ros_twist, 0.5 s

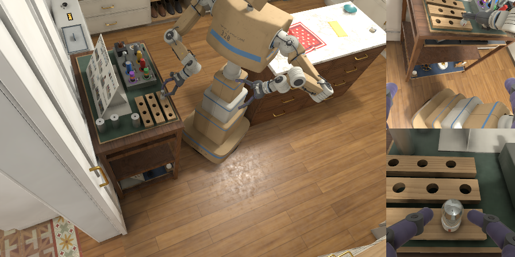R 504 -176 973, 65 -37 -67, -49 -87 0, 41, tips 0 -29 146, 0 28 147. L 355 222 1148, 26 -69 -67, -61 -66 44, 126, tips 0 75 146, 0 -74 147. Base. Camera 1260 525 2224, -45 -28 -85, -63 77 8

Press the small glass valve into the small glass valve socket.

right_twist: {linear: {x: 0.009, y: -0.006, z: -0.010}, angular: {x: 0.00, y: 0.00, z: 0.00}}
right_gripper: {position: 0.022}
right_thumb: {thumb_x: 0.000, thumb_y: 0.019, thumb_z: 0.000}
right_index: {index_x: 0.000, index_y: -0.019, index_z: 0.000}
left_twist: {linear: {x: 0.000, y: 0.000, z: 0.000}, angular: {x: 0.00, y: 0.00, z: 0.00}}
left_gripper: {position: 0.126}
left_thumb: {thumb_x: 0.000, thumb_y: 0.000, thumb_z: 0.000}
left_index: {index_x: 0.000, index_y: 0.000, index_z: 0.000}
cmd_vel: {linear: {x: 0.000, y: 0.000}, angular: {z: 0.000}}
